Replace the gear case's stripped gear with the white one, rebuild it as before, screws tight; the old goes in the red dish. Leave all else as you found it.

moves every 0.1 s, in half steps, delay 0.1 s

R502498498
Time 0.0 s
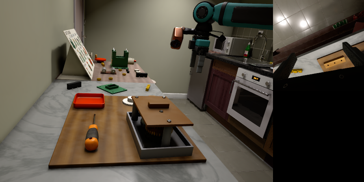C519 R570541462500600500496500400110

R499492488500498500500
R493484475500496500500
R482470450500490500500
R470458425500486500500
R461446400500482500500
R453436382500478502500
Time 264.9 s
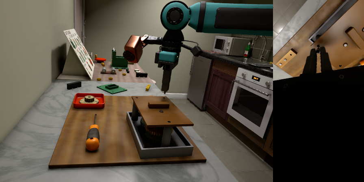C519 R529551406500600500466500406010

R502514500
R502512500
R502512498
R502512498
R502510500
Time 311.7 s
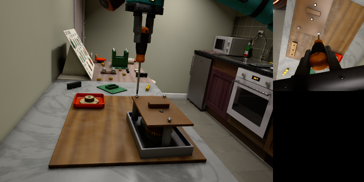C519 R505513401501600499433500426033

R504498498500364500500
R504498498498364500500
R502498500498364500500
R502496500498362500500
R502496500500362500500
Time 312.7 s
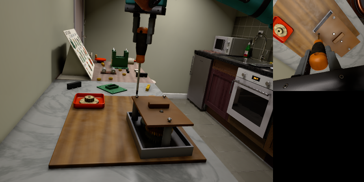C519 R505513401500600501596500471033

R502498498500364500500
R502498500502364500500
R502498500502394500500
R502496500502438500500
R502498498
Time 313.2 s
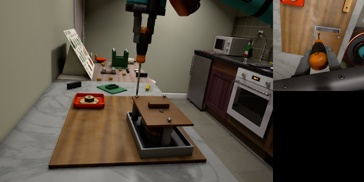C519 R505513401499600501581501559033

hold
hold
hold
R504498500
R504500500
R504506500500504500500
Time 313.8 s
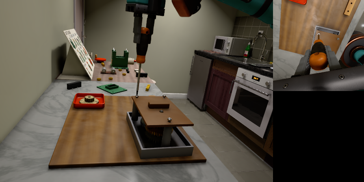C519 R505513401499600501578500563033

R502510500500516500500
R502508500500556500500
R502502500500598500500
R502502500500628500500
R502502500500638500500
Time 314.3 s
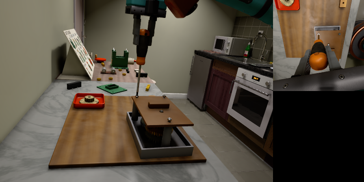C519 R506514401499600502595500532033

R502502500500642500500
R502502500500642500500
R502502500500642500500
R504502500500642500500
R504502500500642500500
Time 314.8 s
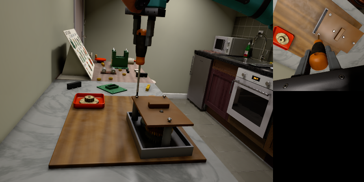C519 R505514401501600501576500435033

R504502498500644500500
R502502498500644500500
R502502498500642500500
R502502498500642500500
R502502498500642500500
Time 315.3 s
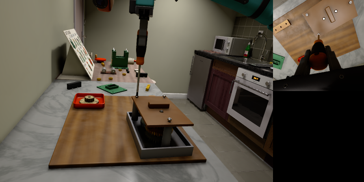C519 R506515401502600499482500402033

R502502498500644500500
R502502498500644500500
R502502498500642500500
R502502498500642500500
R502502500500642498500
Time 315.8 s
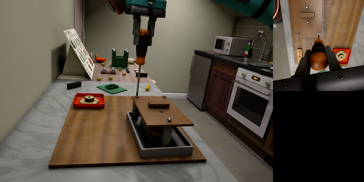C519 R506515401500600498406499466033

R500502500500644498500
R500502500500644498500
R502502498500642498500
R502500500500638500500
R502494500500600500500
